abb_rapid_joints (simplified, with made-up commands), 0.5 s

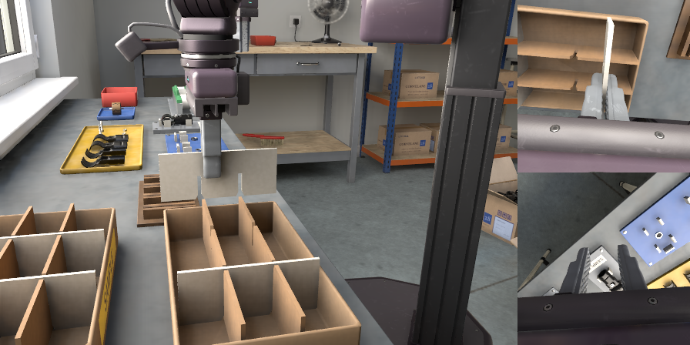R joints 147 -9 -141 102 -19 44 -156, 441 28 232, -1 0 -100, 0 100 0, 30. L joints 16 127 -69 99 -37 28 -59, 190 653 126, 0 0 -100, 59 -81 0, 3. Torso joints 686. Base. Camera -74 1130 298, 37 -88 -31, -92 -39 1
T_ROB_R: MoveAbsJ [146.7,-9.0,-141.2,102.2,-19.3,44.3,-156.5], v10, fine, tool0;
T_ROB_R: g_MoveTo 30.2;
T_ROB_L: MoveAbsJ [16.3,126.6,-69.5,99.2,-37.1,27.7,-58.9], v10, fine, tool0;
T_ROB_L: g_MoveTo 3.4;
Set_torso [686.0];
Set_base [0.0,0.0,0.0];

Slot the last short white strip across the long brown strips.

T_ROB_R: MoveAbsJ [146.6,-9.0,-141.3,102.2,-19.3,44.3,-156.5], v10, fine, tool0;
T_ROB_L: MoveAbsJ [16.6,125.5,-75.5,94.3,-33.1,30.0,-62.6], v100, fine, tool0;
T_ROB_L: g_MoveTo 0.0;
Set_base [0.0,0.2,0.0];
